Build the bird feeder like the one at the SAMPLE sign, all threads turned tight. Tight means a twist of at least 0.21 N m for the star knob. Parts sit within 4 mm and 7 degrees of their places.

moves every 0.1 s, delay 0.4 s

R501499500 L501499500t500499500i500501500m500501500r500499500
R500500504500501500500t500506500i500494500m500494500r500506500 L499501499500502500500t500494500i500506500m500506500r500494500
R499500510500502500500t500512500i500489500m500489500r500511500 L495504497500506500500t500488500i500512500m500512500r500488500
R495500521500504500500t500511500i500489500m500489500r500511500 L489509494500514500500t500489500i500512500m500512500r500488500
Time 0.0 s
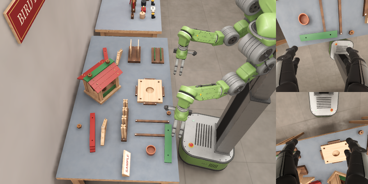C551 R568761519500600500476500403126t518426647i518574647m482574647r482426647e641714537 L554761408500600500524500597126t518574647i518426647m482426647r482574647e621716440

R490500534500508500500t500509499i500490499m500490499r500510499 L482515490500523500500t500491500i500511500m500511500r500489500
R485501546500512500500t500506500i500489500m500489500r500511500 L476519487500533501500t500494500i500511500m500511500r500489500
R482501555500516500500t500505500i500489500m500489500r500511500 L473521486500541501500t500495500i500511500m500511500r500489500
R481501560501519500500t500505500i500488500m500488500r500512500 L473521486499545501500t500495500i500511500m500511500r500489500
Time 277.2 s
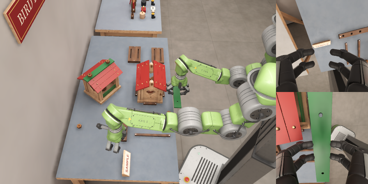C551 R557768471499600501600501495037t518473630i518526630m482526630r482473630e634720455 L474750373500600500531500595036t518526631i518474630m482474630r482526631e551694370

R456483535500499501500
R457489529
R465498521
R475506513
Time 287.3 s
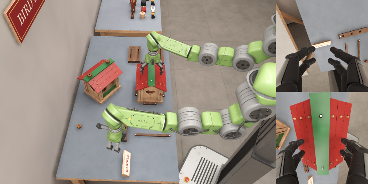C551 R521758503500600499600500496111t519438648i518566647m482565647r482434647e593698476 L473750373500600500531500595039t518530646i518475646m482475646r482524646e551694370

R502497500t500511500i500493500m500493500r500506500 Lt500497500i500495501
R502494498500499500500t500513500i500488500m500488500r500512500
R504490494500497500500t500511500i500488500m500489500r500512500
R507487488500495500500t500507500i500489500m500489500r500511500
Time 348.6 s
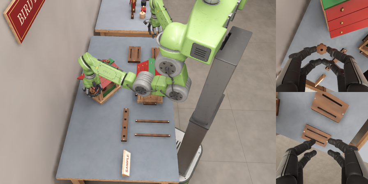C551 R530762604500600500458500591032t518476646i518524646m482524647r482476646e564724540 L437757459499600499588501547020t518517647i518480647m482494643r482507643e508705430

L550490540501522498500t500489496m500503499r500497499e511499506
L551491539500522499500e509501508
L553491538500521499500t500490496m500502499r500498499e508498509
L553491537501520499500i500515495m500501500r500499500e508494510
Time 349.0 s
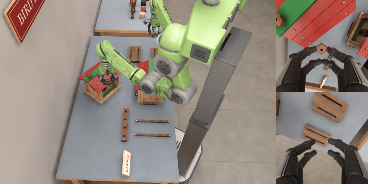C551 R530762604500600500458500591032t518476646i518524646m482524647r482476646e564725540 L457753478499600499599501517021t518517647i518480647m482493642r482507642e517708432

L554491536501519499500i500514495e507493512
L555492534500517498500
L555493533500516498500
L552497529501514499500m500501499
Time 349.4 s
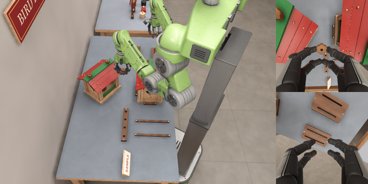C551 R530762604500600500458500591032t518476646i518524646m482524647r482476646e564725540 L479749495499600499599501484020t518517647i518480647m482493643r482507643e522707434

L548502525501511499500
L538508518501508499500
L526513511501505499500
L514514505
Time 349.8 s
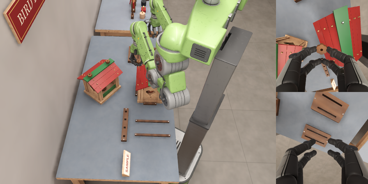C551 R530762604500600500458500591032t518476646i518524646m482524647r482476646e564724540 L502745510500600499591500459020t518517647i518480647m482493643r482507643e525704440

L505511501
L501506499500501500500
hold
L501499499501500500500
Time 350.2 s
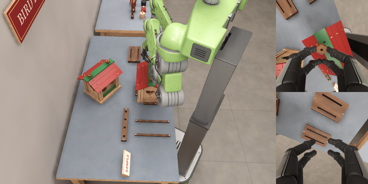C551 R530762604500600500458500591032t518476646i518524646m482524647r482476646e564724540 L518749519500600500585500448020t518517647i518480647m482493643r482507643e528704444

hold
hold
hold
hold
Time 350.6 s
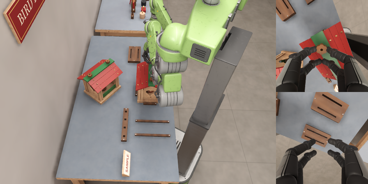C551 R530762604500600500458500591032t518476646i518524646m482524647r482476646e564724540 L519752519500600500585500447020t518517647i518480647m482493643r482507643e529706445

L500500497
hold
hold
L500499498
hold
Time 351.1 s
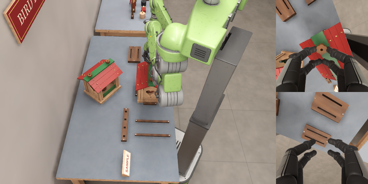C551 R530762604500600500458500591032t518476646i518524646m482524647r482476646e564724540 L519752519500600500585500447020t518517647i518480647m482493643r482507643e529706444

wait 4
L501500499499500500500
L503501500498500500500
L503502500
hold
L501501498
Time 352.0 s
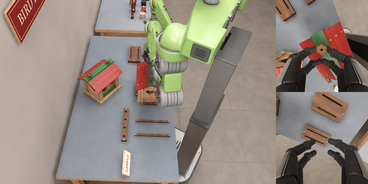C551 R530762604500600500458500591032t518476646i518524646m482524647r482476646e564724540 L519752519500600500585500447020t518517647i518480647m482493643r482507643e529706444

L500502498
L500504498
L500504499
L501503499
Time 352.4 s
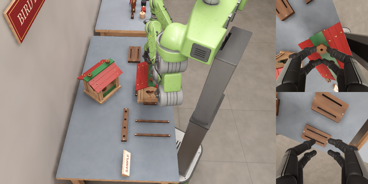C551 R530762604500600500458500591032t518476646i518524646m482524647r482476646e564724540 L520752519500600498585499447020t518517647i518480647m482493643r482507643e529706445

L501501499
hold
hold
L500500498500503500500t500490496i500516495m500502499r500498499
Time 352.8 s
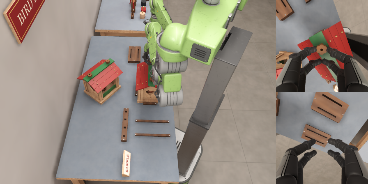C551 R530762604500600500458500591032t518476646i518524646m482524647r482476646e564724540 L520754519500600498585499447020t518517647i518480647m482493643r482507643e529707445

L500500499501507500500e500506500
L499501500501513500500
L498500500500520500500i500516494r500498499
L496500502500536500500t500489496i500517494m500503499r500497499
L495501504500550500500
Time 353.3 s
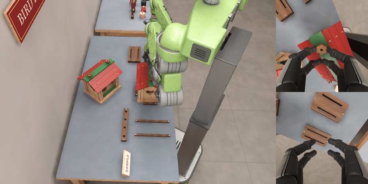C551 R530762604500600500458500591032t518476646i518524646m482524647r482476646e564724540 L520754519500600499583499445020t518517647i518480647m482493643r482507643e529707445

L496500506500556500500
L497500507500557500500
L499500507500558500500
L501500507500558500500
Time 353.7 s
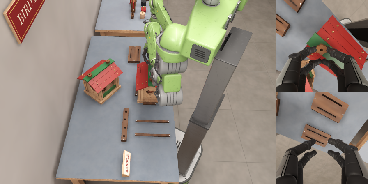C551 R530762604500600500458500591032t518476646i518524646m482524647r482476646e564725540 L518754521500600500553500415020t518517647i518480647m482493642r482507643e528709446

L503500507500557500500e500502509
L505500506500557500500e501499507
Re500499501 L506500505501557500500e501501506
L507501504501557500500t500490496i500516494m500502499r500499499e502502505
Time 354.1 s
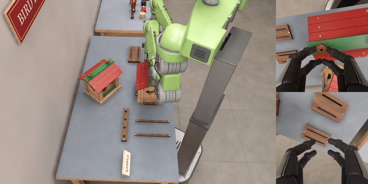C551 R530762604500600500458500591032t518476646i518524646m482524647r482476646e564725540 L517754524500600499470500405020t519517647i518480647m482493643r482507643e527712450

L508501502500558500500e502500504
L509500500500558500500e503500502
Re500499501 L509500498500557500500i500517494m500503499r500497499e503503500
L508500496501557500500t500489495i500518493m500504498r500496498e503502498
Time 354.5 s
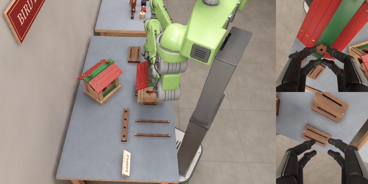C551 R530762604500600500458500591032t518476646i518524646m482524647r482476646e564725540 L520755527500600500408500461020t519516647i518480647m482493643r482507643e528713454

L508500494501558500500i500519493r500495498e503499495
L507500493500557500500e502499495
L505500492500557500500t500487495i500521492m500506497r500494497e502501494
L504500491500558499500t499486495i500522492m500507497r500493497e501501493
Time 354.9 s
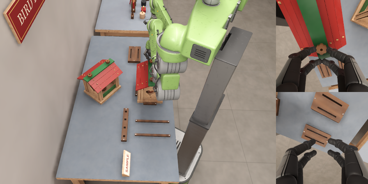C551 R530762604500600500458500591032t518476646i518524646m482524647r482476646e564724540 L523755528500600499411500545020t519516646i518480647m482494642r482507643e529713454

L502500490500557499500i500523491m500508497r500492497e501503493
L501500490500557500500m500507497e500506493
Re500500501 L499501490500558500500i500522492r500493497e500510495
L498500491500554500500t500487495i500520492m500505497r500495497
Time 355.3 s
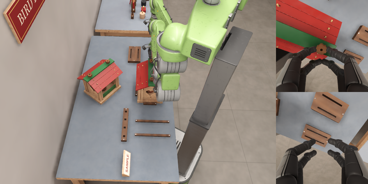C551 R530762604500600500458500591032t518476646i518524646m482524647r482476646e564724540 L526755525500600499476500597020t519516646i518480647m482494642r482506642e530713452

L498500494500533500500t500488495i500519493m500504498r500496498
L499501497500512499500i500518493
Lt500488496m500504499r500497499
Lr500496498
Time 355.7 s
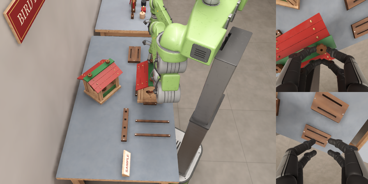C551 R530762604500600500458500591032t518476646i518524646m482524647r482476646e564724540 L526755521500600500558501581020t518516646i518480647m482494642r482506643e530716449

Lt500491497i500514496m500503499r500497499
L501500499500498500500t500497499i500505499m500501499r500499499
L501500499500497500500t500501500i500499500m500500499r500501500
L501501499500495500500t500501500i500499500m500499500r500501500
L501501500500490500500t500502500i500499500m500498500r500502500
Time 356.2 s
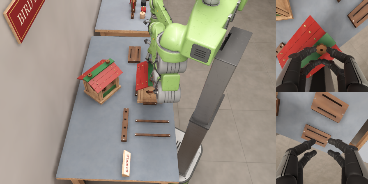C551 R530762604500600500458500591032t518476646i518524646m482524647r482476646e564724540 L525755521500600500573500568020t518516647i518480647m482494643r482506643e530717448

L502500502500472500500t500502500i500499500m500497500r500502500
L503499505500454500500t500506499i500495499m500491501r500508501
L502499506500445500500t500506499i500495499m500489502r500511502
L500499507500443500500t500504500m500489503r500512503
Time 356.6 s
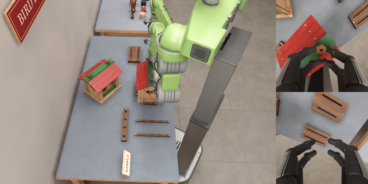C551 R530762604500600500458500591032t518476646i518524646m482524647r482476646e564724540 L526755521500600500569500572024t518518647i518478647m482493642r482508643e530717448

L498499506500443501500t500501501i500499500m500492503
L497499506500444501500i500503500m500494502r500506502
L496499505501444500500t500499500
L494499504501443500500e498492504
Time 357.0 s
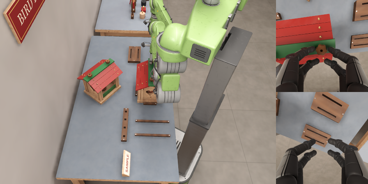C551 R530762604500600500458500591032t518476646i518524646m482524647r482476646e564724540 L526755524500600499507501600035t518524646i518473646m482484644r482516644e530713449

L493499502500443500500e498493503
L493499501500443501500e498493502
L493500499500443501500
L492500497500443500500
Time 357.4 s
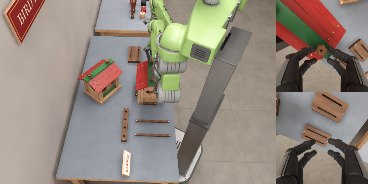C551 R530762604500600500458500591032t518476646i518524646m482524647r482476646e564724540 L525755527500600499429501571033t518524647i518475646m482477646r482523646e530708451

L492499496501443500500
L493499494501444501500e498496496
L495500492500444500500e499500496
L496499492500443500500e499503496
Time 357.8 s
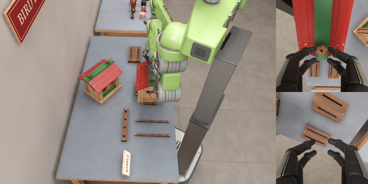C551 R530763604500600500458500591032t518476646i518524646m482524647r482476646e564723539 L521755527500600499400500492032t518524647i518476646m482477646r482523647e529705452

L497499491500443500500e499504495
L498500491500443500500e500503494
L500499491500443500500e500503494
L502499491500443500500e501504494
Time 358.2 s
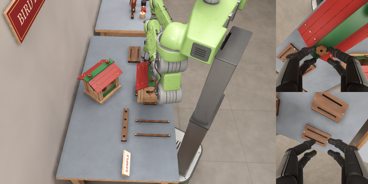C551 R530762604500600500458500591032t518476646i518524646m482524647r482476646e564723539 L518755525500600500441500419032t518524647i518476646m482477646r482524647e528703450

L504500491500443500500e502503494
L506499492500443500500e502502494
L507499493500443500500e502503496
L507500494500447500500e502501497
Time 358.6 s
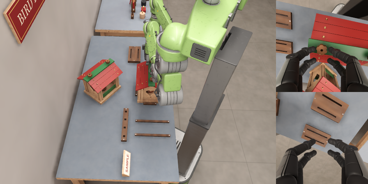C551 R530762604500600500458500591032t518476646i518524646m482524647r482476646e564724539 L518755522500600500523500403032t518524647i518476646m482477646r482524647e528704447

L504500496500467500500e501499498
hold
hold
L501499498500500500500
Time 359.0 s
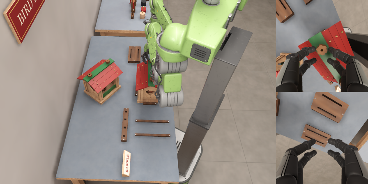C551 R530762604500600500458500591032t518476646i518524646m482524647r482476646e564724539 L520755519500600500588500453032t518524647i518476646m482477646r482524647e529705444

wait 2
L500500499t500497500i500502500m500502500r500497500
L500500499500501500500t500495500i500508500m500504500r500495500
Li500504500
L500499498500502500500t500495500i500505500m500504500r500495500
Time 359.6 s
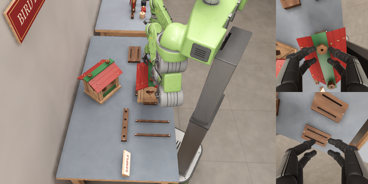C551 R530762604500600500458500591032t518476646i518524646m482524647r482476646e564724539 L521755519500600500596500471032t518524647i518476646m482477646r482524647e529705443

L500499498500503500500t501500500i500499500m500504500r500495500
L500499499500505500500m500504500
L499500499500508500500t500495498i500507498m500505498r500494498
L498500500500515500500t500484494i500522492m500517493r500482492
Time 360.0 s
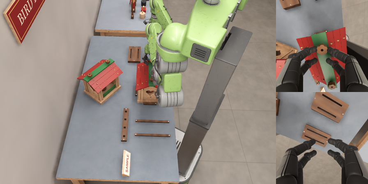C551 R530762604500600500458500591032t518476646i518524646m482524647r482476646e564724539 L521755519500600499595500470024t518520647i518480647m482480646r482519647e529705443

L496499501500532500500t500477490i500532485m500526486r500473485
L494499503501548500500i500530486m500522489r500479488
Re500499501 L494499505501555500500i500530486m500516492r500485492e497512509
Re500498501 L495499506500556500500e497512512
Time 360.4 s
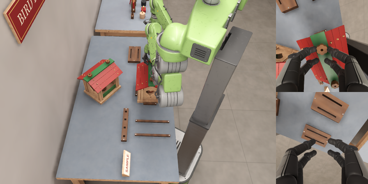C551 R530762604500600500458500591032t518476646i518524646m482524647r482476646e564724539 L520755519500600499592499460023t519519646i518480647m482485645r482513646e529705444

L497499507500557500500t499480491i500528487m500514493r500486493
L499499508500557500500t499481492i500527488m500513494r500487494
L501499507500557500500t499482493i500526489m500512495r500488495
L503499507500557500500i500525489m500511495r500489495
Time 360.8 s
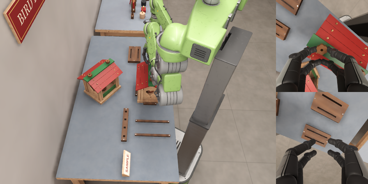C551 R530762604500600500458500591032t518476646i518524646m482524647r482476646e564724539 L518755521500600500544500410019t519517646i518481646m482494642r482504641e528709446

L505499506500557500500t500483493i500524490m500510495r500490495
L506500505500557499500t500484494i500522491m500509496r500491496e501500506
L507499504500557499500t500485495i500521492m500508497r500493497e501498504
L509499502500557500500t500486495i500520492m500507497r500494497e502500503
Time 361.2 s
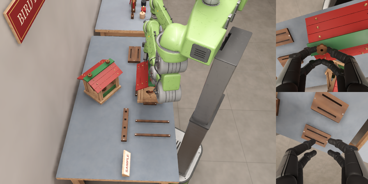C551 R530762604500600500458500591032t518476646i518524646m482524647r482476646e565723539 L517755525500600499460499408020t518517646i518481646m482493642r482504642e528712451

L509500500501557500500t500487495i500519493m500506497r500495497e503501501
L509500498500557499500t500488495i499517494m500504498r500496498e502500499
L509500496500557500500t500489496i499516495m500502499r500498499e502501498
L509500495500557500500t500490496i499515495e503502497
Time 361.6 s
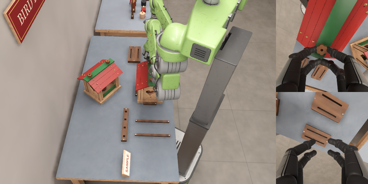C551 R530762604500600500458500591032t518476646i518524646m482524647r482476646e565723539 L520755528500600499404500471020t518517647i518481647m482493643r482505643e528713454

L508500493500557500500i499515495m500502499r500498499e502501495
L506500492500557499500e502500494
Re499502501 L504500491500557499500i499515494e501499493
L503500490500557500500i499516494e501499492
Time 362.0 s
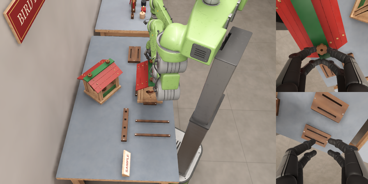C551 R530762604500600500458500591032t518476646i518524646m482524647r482476646e565723539 L524755527500600499415500553020t518517647i518481647m482493643r482505643e529713454

L501500489500557500500
L499500489500557500500t500489496i499517494m500504499r500497499
L497500490500557499500i499517494m500504498r500496498
L496500492500553499500i499517494
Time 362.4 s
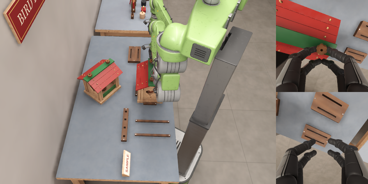C551 R530762604500600500458500591032t518476646i518524646m482524647r482476646e564723539 L526755524500600499485501599020t518517647i518481647m482492643r482506643e530713451

L497500495500533500500i499517494
L499500497500512500500i498516494m500503499
Li498517494
Li498517494
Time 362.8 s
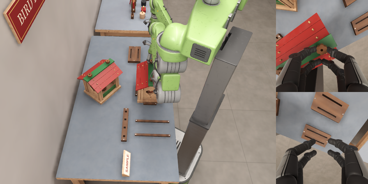C551 R530762604500600500458500591032t518476646i518524646m482524647r482476646e564723539 L525755521500600500565500576020t518517647i518481647m482493643r482506643e530716448

Lt500492497i499513496r500497499
L501499499500499500500t500497499i500504499m500501500r500499500
L501499499500498500500t500501500i500499500m500499500r500501500
L501500499500496500500t500501500i500499500r500501500
L501500500500490500500t500502500i500499500m500498500r500502500
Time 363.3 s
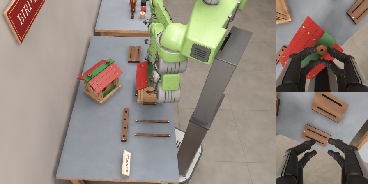C551 R530762604500600500458500591032t518476646i518524646m482524647r482476646e564723539 L525755520500600500579500562020t518517647i518481647m482492643r482505642e530718447

L503499502500471500500t500502500i500498500m500497500r500503500
L504499505500452501500t500506500i500495500m500492501r500509501
L503499506500444501500t500506499i500495499m500489502r500512502
L502499507500442500500t500504500m500490503r500512503
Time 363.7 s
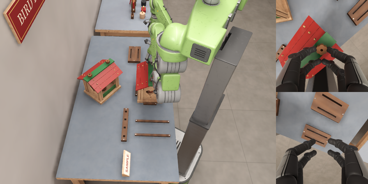C551 R530762604500600500458500591032t518476646i518524646m482524647r482476646e564723539 L525755520500600499575500566024t518519647i518479647m482491643r482507643e530717447

L500500507501442500500t501500500i500500499m500492503r500509503
L498500507501442500500t500498500i500502500m500495501
L496499506500442500500r500503501
L494499505500442500500r500502500e498491506
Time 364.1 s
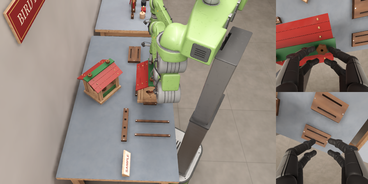C551 R530762604500600500458500591032t518476646i518524646m482524647r482476646e564723539 L526755523500600499514501599035t518525646i518474647m482483644r482516644e530714449

L493499503500442501500m500499500e498494504
L493499502500442501500i500501500
L492499500501442500500
L492499498501442500500
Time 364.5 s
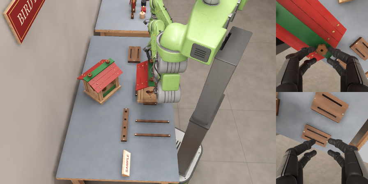C551 R530762604500600500458500591032t518476646i518524646m482524647r482476646e564723539 L525755526500600499433501574033t518524647i518475646m482477646r482523647e530708451

L492499496500442500500
L492499494500441500500e498496498
L494499493500441501500e498501497
L495499492500442501500e499502496
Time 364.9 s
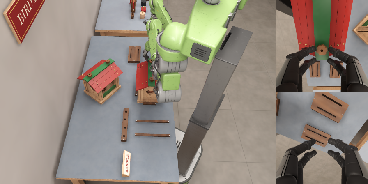C551 R530762604500600500458500591032t518476646i518524646m482524647r482476646e565723539 L521755528500600500400500495032t518524647i518476646m482476646r482524647e529705452

L497499491500442500500e499503494
L499499490500442500500e500503494
L500500490500442500500e500504493
L502500490500441500500e501505493
